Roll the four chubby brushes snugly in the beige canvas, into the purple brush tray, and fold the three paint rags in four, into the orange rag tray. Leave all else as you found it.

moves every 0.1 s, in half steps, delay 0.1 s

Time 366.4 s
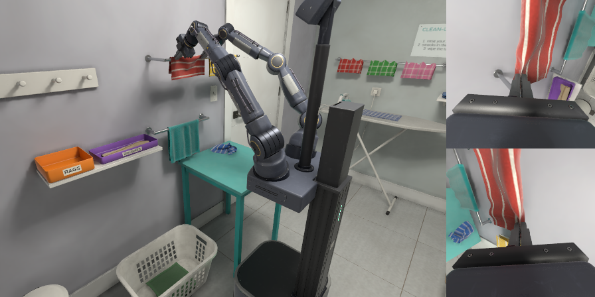C524 R470531644440558556458418540002e571535590 L438530608440557556542582461002e507533515

R503498497502500501506
L503500499
hold
hold
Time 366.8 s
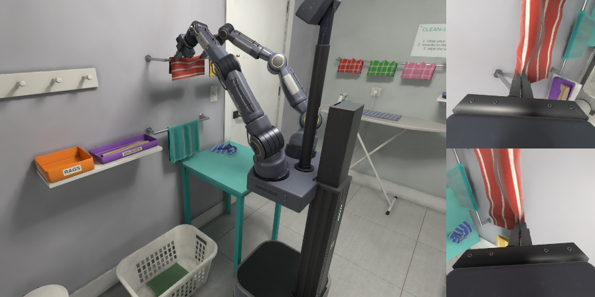C524 R470531644440557556458418539002e571535590 L438530608440557556542582461003e507533514

hold
hold
hold
hold
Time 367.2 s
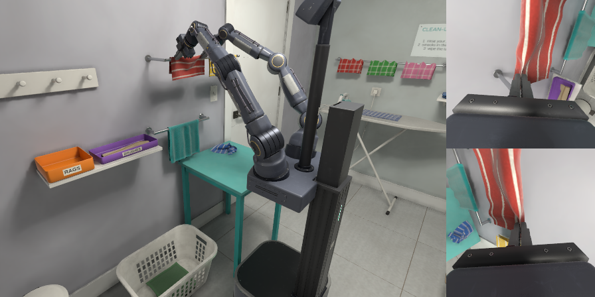C524 R470531643440557556458418539002e571535590 L438530608440557556542582461003e507533514

hold
hold
hold
hold
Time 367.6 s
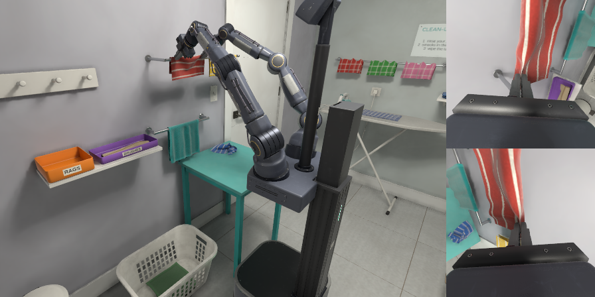C524 R470531643440557556458418539002e571535590 L438530608440557556542582461003e507533514

hold
hold
hold
hold
R516486489500500500504 L514486488500500500504
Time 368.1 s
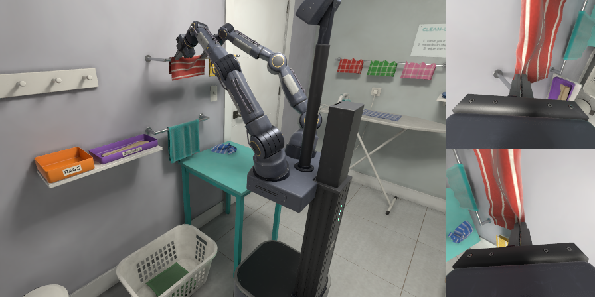C524 R470531643440557556458418539002e571535590 L438530608440557556542582461003e507533514

R527470479 L525472478
R534462471 L533462473
R534464471 L533462473
R531466474 L531464474
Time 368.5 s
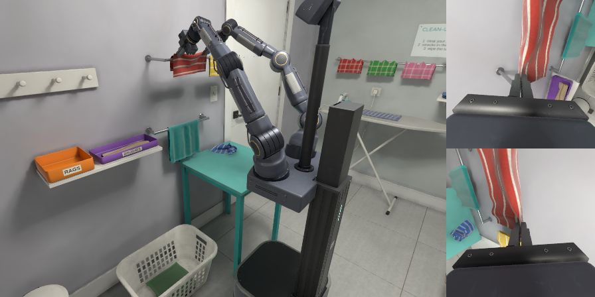C524 R476524639440557556458418539002e576531588 L443524603440557556542582461002e510530511

R531464474 L531466474
R531464474 L531464474
R533464473 L533466473
R537474470498500499500 L535474469
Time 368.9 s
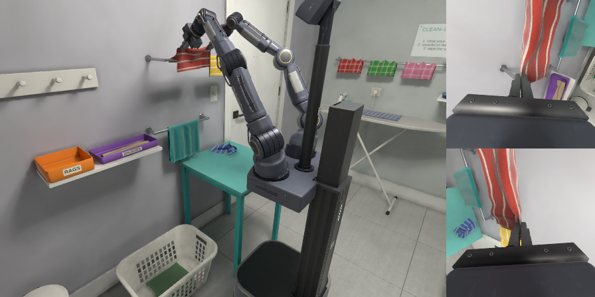C524 R481518634440557556458418539002e579529586 L448518599440557556542582461002e512528508

R541484465 L540482467498500499500
R544490464499500497500 L544488464
R545494465499500497500 L546494463497500497500
R544502464497500497500 L544502462
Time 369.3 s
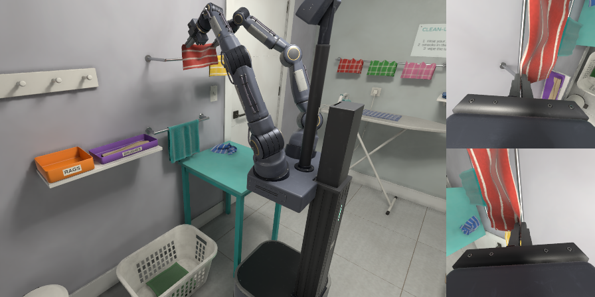C524 R489514627441558556457419540002e587525584 L457514592440558555542581460002e516524500

R544510464 L543510466497500497500
R540520467497500497500 L539520469
R536530472 L536530472499500497500
R528542480 L528542480497500497500
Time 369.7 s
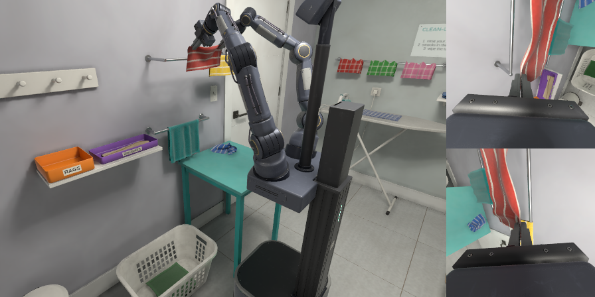C524 R498517620442560555456420541002e598521583 L465517585441560554544580459002e519522490

R521546487496498498500 L521546487
R515546496495500496500 L515546496497500497500
R512544498496500494500 L512544498495500496500
R510546502496500494500 L510546502494500493500
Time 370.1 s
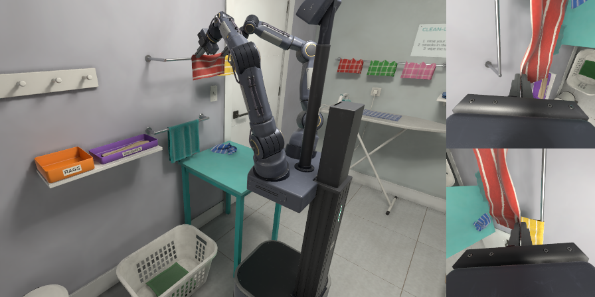C524 R501528618443563553454422543002e608520583 L469528583443563553546578457002e522521482

R513550506493500495500 L512550503496500494500
R512556507493500495500 L513554506495500496500
R512558507496500494500 L512558507495500496500
R510562511496500494500 L510564511494500493500
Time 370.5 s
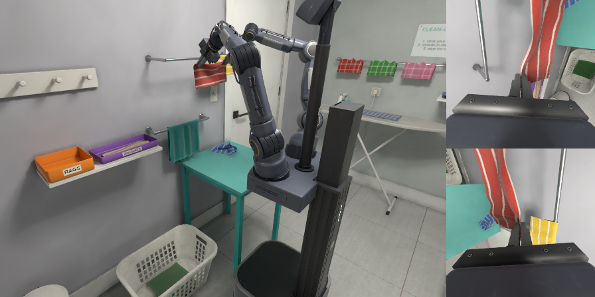C524 R504540620446567551451426546002e611520585 L471540584446567550549574454002e522521481

R510568513495500496500 L509568515494500493500
R511574516493500495500 L508572517495500496500
R510576517493500495500 L510576517495500496500
R509578519496500494500 L509580519495500496500
